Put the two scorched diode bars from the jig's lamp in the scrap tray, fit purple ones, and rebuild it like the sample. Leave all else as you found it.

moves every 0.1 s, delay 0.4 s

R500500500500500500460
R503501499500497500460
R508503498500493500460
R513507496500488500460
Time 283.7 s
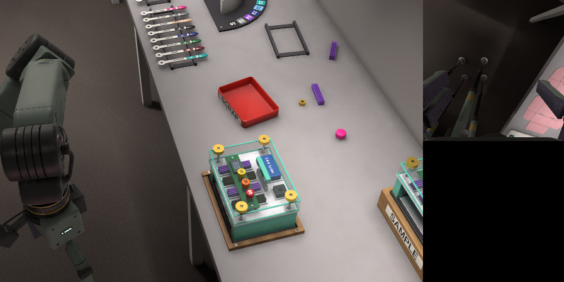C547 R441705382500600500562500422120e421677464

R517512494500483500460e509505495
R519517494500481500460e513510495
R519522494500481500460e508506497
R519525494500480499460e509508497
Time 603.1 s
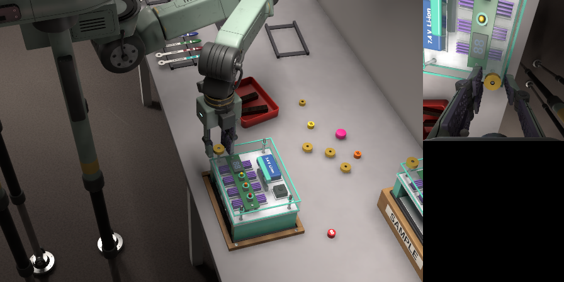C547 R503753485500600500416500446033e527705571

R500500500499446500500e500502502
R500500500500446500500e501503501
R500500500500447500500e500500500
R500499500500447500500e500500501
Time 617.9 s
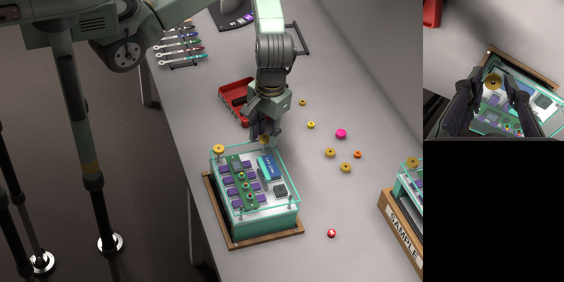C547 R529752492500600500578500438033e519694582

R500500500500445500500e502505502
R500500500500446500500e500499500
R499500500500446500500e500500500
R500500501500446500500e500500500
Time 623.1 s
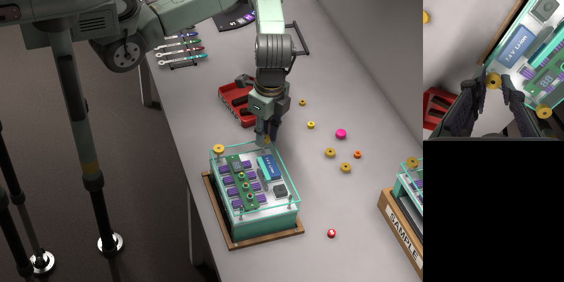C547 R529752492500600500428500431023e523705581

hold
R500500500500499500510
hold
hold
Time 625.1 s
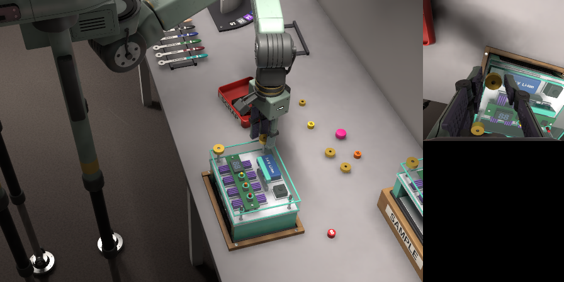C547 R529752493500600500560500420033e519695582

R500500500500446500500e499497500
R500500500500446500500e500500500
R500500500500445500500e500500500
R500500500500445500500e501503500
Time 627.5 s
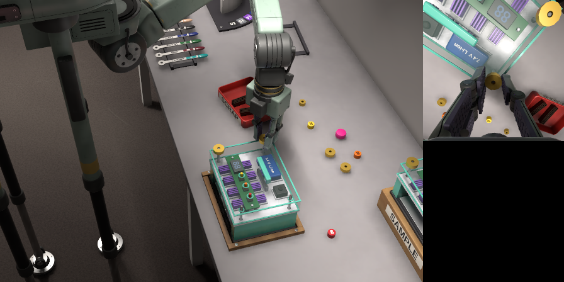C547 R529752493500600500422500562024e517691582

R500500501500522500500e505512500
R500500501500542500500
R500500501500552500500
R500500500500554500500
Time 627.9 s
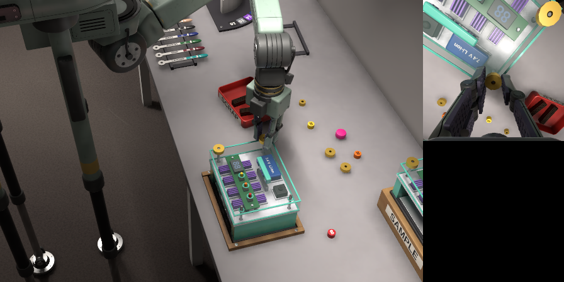C547 R529752493500600500422500562023e517691582

R501500500500555500500e508522497
R501500500500555500500
R501500500500554500500
R501500500500555500500e500499499
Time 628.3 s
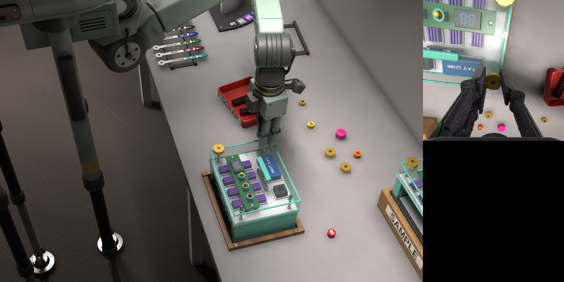C547 R529752493500600500472500596023e520698582

R501500500500553500500
R501500500500555500500e500499499
R501500500500555500500e500498499
R501500499500554500500
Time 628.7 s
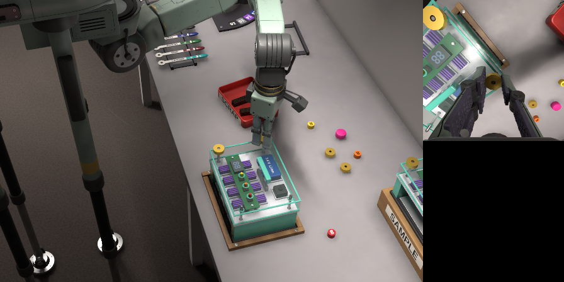C547 R529752493500600500550500586023e523706582

R500500499500555500500e499496500
R500500499500554500500
R500500499500555500500e501503500
R500500499500555500500e499496501
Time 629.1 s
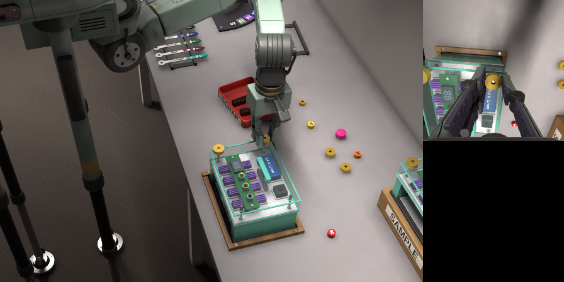C547 R529752493500600500597500523023e522705582

R500500499500555500500
R500500499500554500500e500500500
R500500499500554500500e499497501
R499500499500555500500
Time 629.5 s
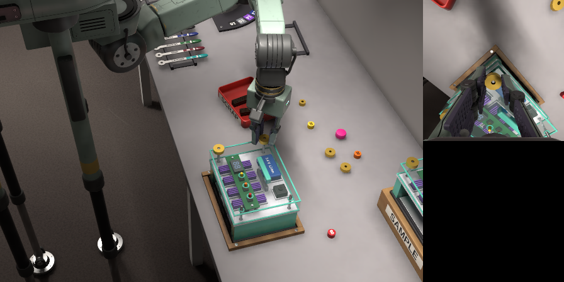C547 R529752493500600500584500446023e523706581

R499500499500555500500e500499500
R499500500500554501500e499497501
R499500500500554500500e500501500
R499500500500554500500e500500500
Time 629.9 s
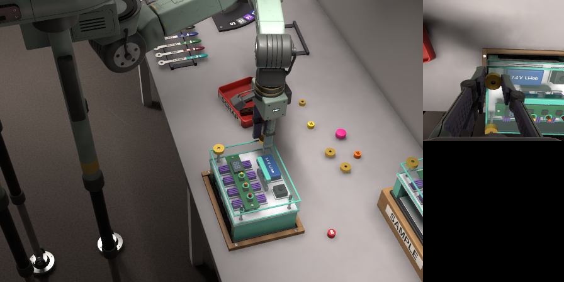C547 R529752492500600500519500402023e522705581

R499500500500555500500
R499500500500552500500e503510498
R499500500500532500500
hold
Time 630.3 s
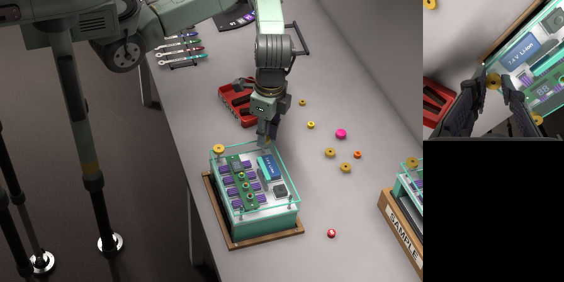C547 R529752492500600500443500418023e523706581

R500500500500502500500
hold
hold
R500500500500499500510
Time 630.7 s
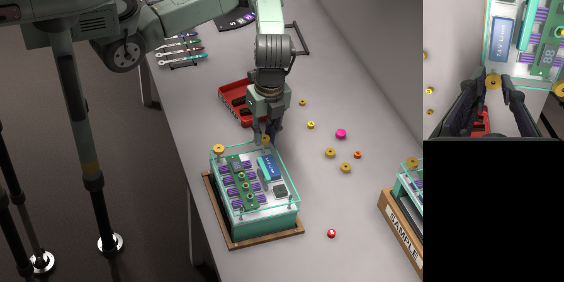C547 R529752492500600500407500463023e523708581

hold
hold
hold
R500500500500497500500
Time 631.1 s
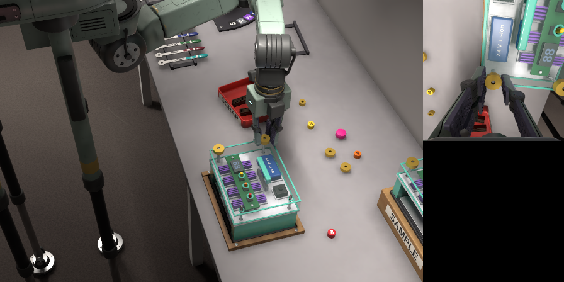C547 R529752492500600500407500464023e523708581

R500500500500478500500
R500500500500457500500
R500500500500448500500
R500500500500447500500
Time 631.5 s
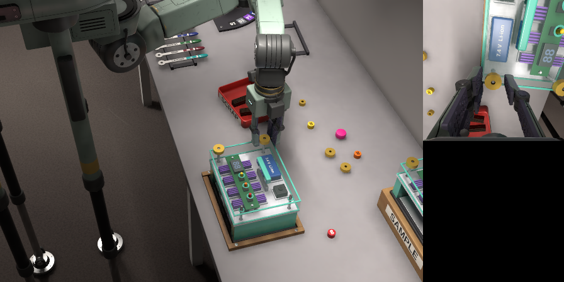C547 R529752492500600500407500463033e523708581

R500500500500445500500
R500500500500445500500e492478501
R500500500500445500500
R501499500499445500500e495489501
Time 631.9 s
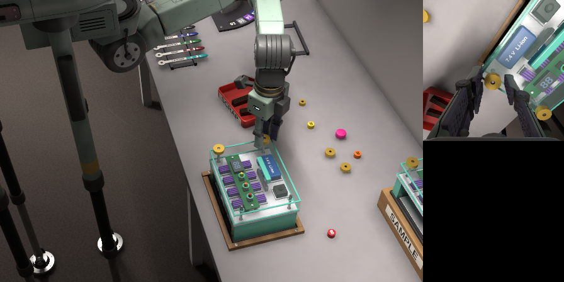C547 R529752492500600500445500417033e522704582

R501500500499445500500e499498501
R501500500500446500500e501503501
R500500500500446500500e501502500
R500500500500446500500e499498501
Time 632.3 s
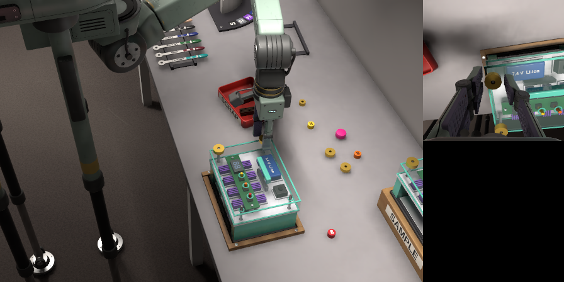C547 R529752492500600501523501403033e519695582

R500500500500446500500e500501501
R500500500500446500500
R500500500500446500500e500501501
R500499501500446500500e500500501
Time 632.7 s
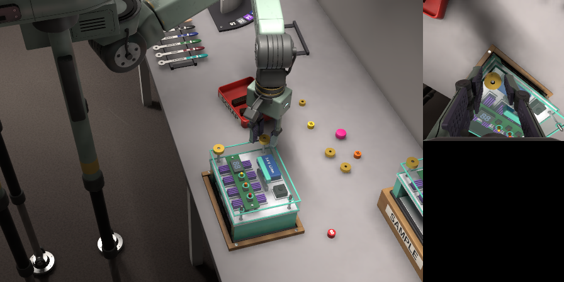C547 R530752492500600500586500449033e519695582

R500500501500445500500e502506501
R500500500500445500500e500500500
R499501500500446500500e500500500
R500500500500446500500e500499500
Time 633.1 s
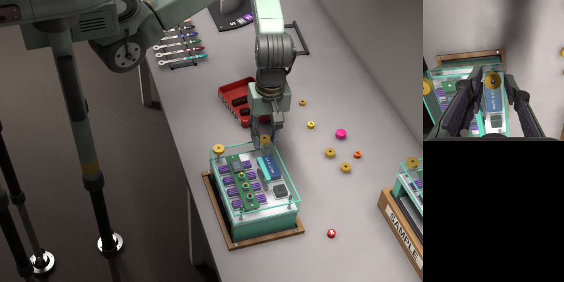C547 R529752492500600500597500526033e518694582

R500500500500446500500e499497500
R500500500500445500500e500500500
R499500500500446500500e500501500
R500500500500447500500e501503499
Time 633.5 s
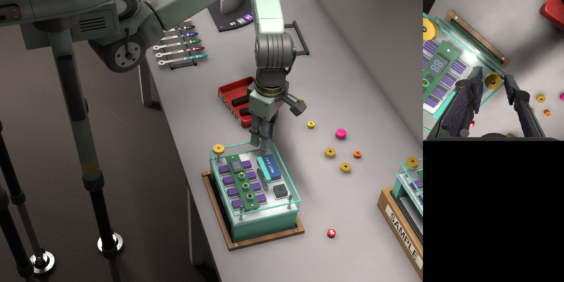C547 R529752493500600500548500588033e519694582

R500500500500446500500e499497499
R500500500500449500500e501502499
R500500500500468500500e503506499
R500500500500488500500
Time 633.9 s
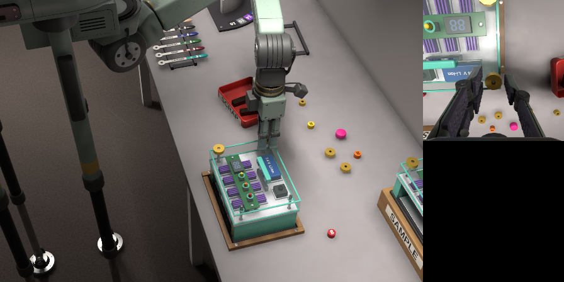C547 R529752493500600500470500595033e518694582

hold
R499500500500500500484
hold
hold
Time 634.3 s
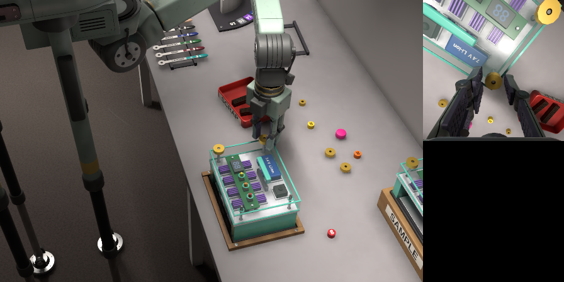C547 R529752493500600500422500563033e519695582

hold
hold
hold
hold
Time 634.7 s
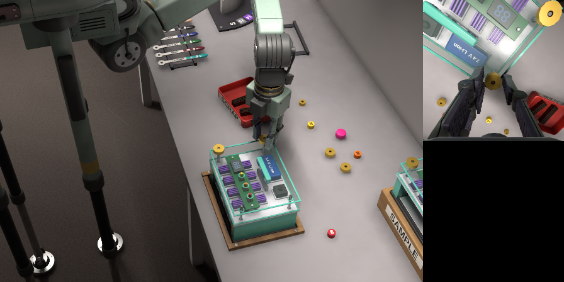C547 R529752493500600500422500562025e519695582

R501500500500500500490
R501500500500504500500
R501500500500523500500
R501500500500544500500e507519498
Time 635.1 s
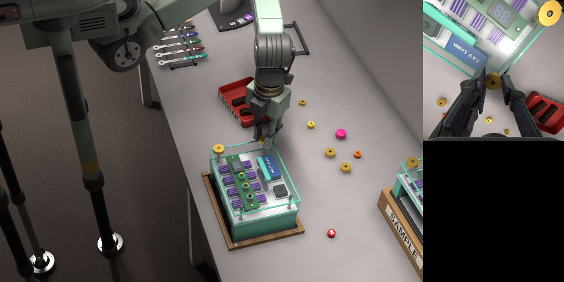C547 R529752493500600500422500562023e519695582

R501500500500555500500
R501500500500556500500
R501500500500556500500
R501500499500555500500e503508498
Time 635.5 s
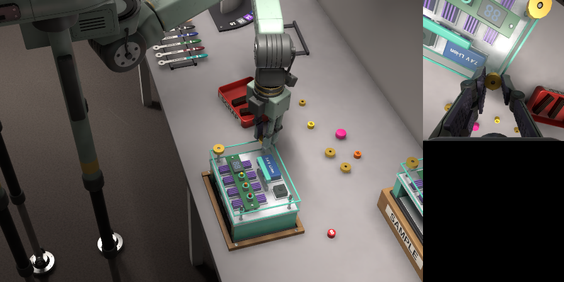C547 R529752493500600500438500579023e519697582

R501500499500557500500e501502499
R501500499500557500500e501502499
R501500499500556500500e499496500
R501500499500556500500
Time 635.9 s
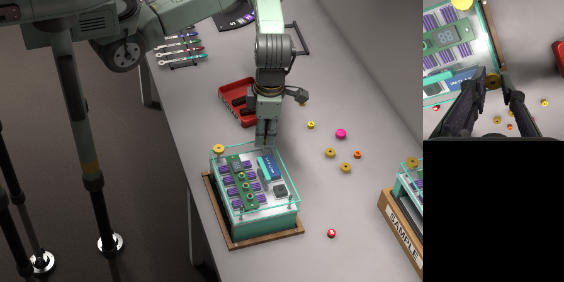C547 R529752493500600500515500599023e522705582

R500500499500557500500e500499499
R500500499500556500500e500499500
R500500499500556500500
R500500499500556500500e500498499
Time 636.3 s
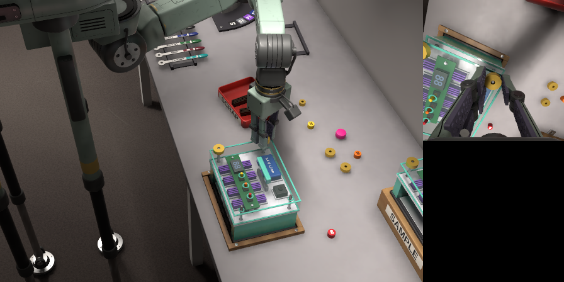C547 R529752493500600500583500555023e522705582

R500500499500557500500e499496501
R500500499500557500500e501503500
R500500499500557500500e500499500
R500500499500556500500
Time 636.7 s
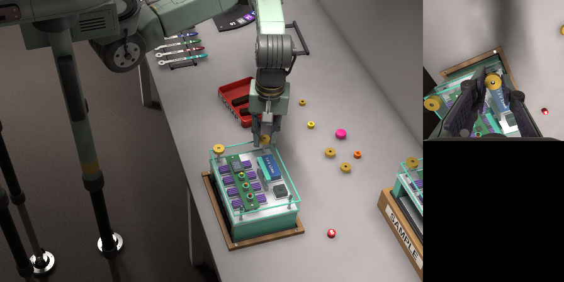C547 R530752493500600500597500476023e523707581

R500500499500555500500e500499500
R500500500500556500500e499497500
R500500500500557500500
R500500500500556500500e499498501
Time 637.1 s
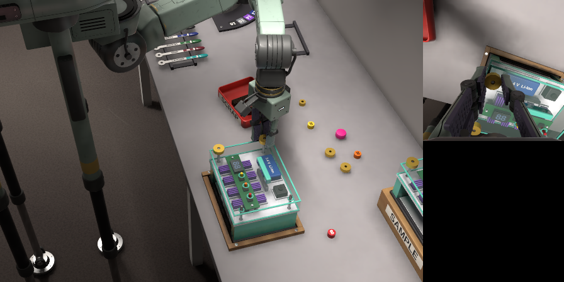C547 R529752492500600500547500412023e523706581

R500500500500555500500
R500500500500556500500e502507499
R500500500500556500500
R500500500500553500500
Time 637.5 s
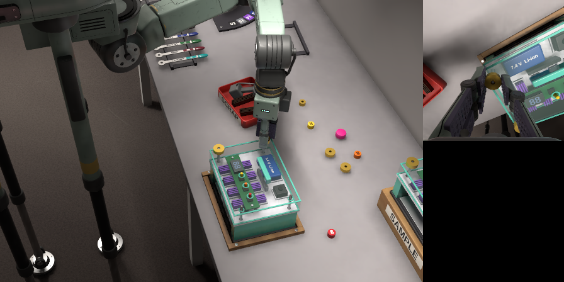C547 R529752492500600500468500405023e523707581

R500500500500534500500
hold
hold
R500500500500500500500
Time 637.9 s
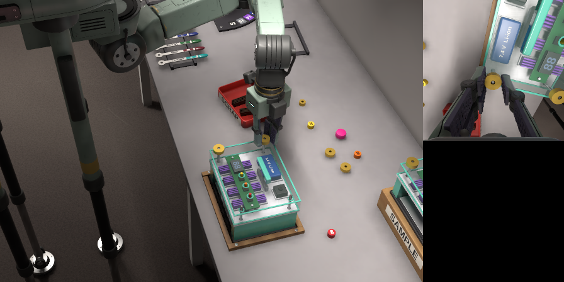C547 R529753492500600500409500459023e524709581

R500500500500500500510
hold
hold
hold
R500500500500496500500
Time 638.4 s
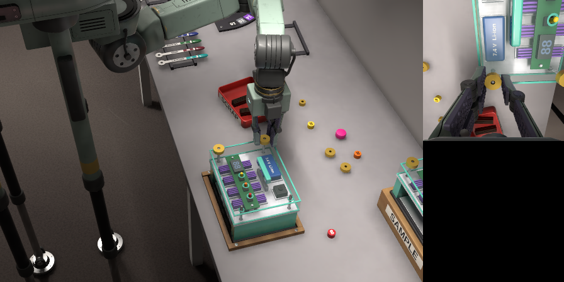C547 R529753492500600500402500478023e524712580

R500500500500477500500
R500500500500457500500
R500500500500447500500
R501500500500445500500
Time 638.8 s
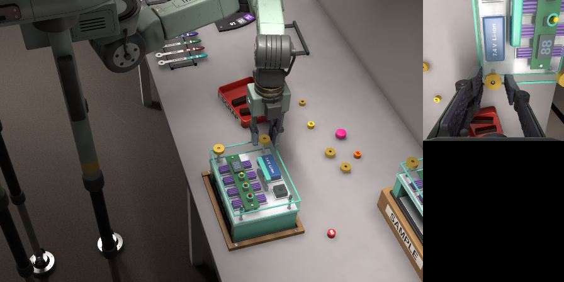C547 R529753492500600500402500478033e524712580

R501500500500444500500
R500500500500444500500
R500499500500444500500
R500500500500445500500
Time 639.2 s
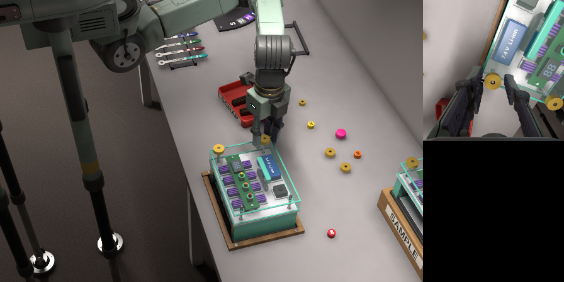C547 R529753492500600500427500432033e523707581

R500500500499444500500
R500500500499443500500e496492501
R500499500500444500500e498495500
R501500500500446500500e500499500
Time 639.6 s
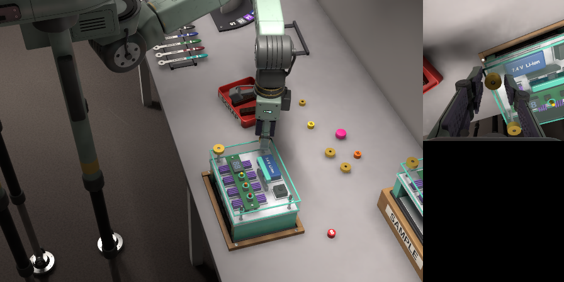C547 R529753492500600501500501400033e521699582

R501500500500445500500e500500500
R500500500500444500500e498496501
R500500500500445500500e500500500
R500500501500444500500e500501501
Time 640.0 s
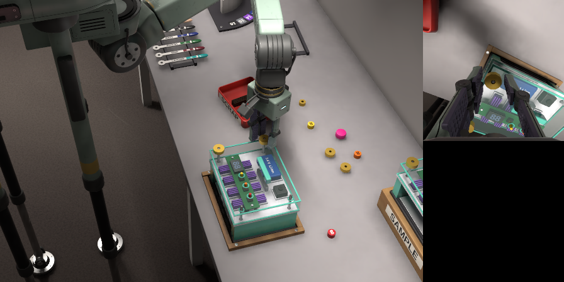C547 R529753492500600500573500432033e519695582

R500500501500445500500e501504501
R500500501500444500500
R499500500500444500500e500500500
R499500500500445500500e500500499
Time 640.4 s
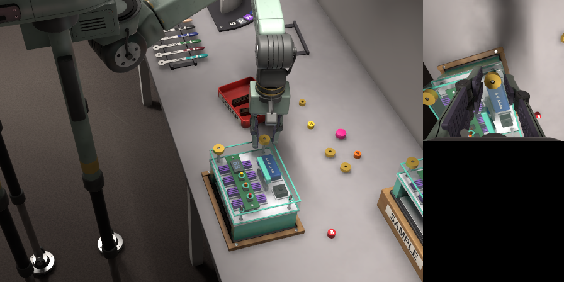C547 R530752492500600500600500508033e518694582

R500500500500445500500e502505499
R500500500501445500500e500499499
R499500500500445500500e502504499
R499500500500444500500e500499500
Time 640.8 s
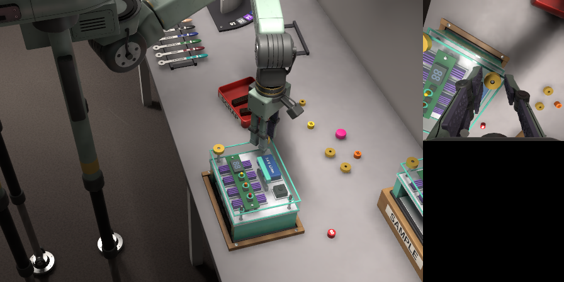C547 R529752493500600500562500579033e518694583

R500500500500445500500e500499500
R500500500500445500500e500499499
R500500499500444500500
R500500500500448500500
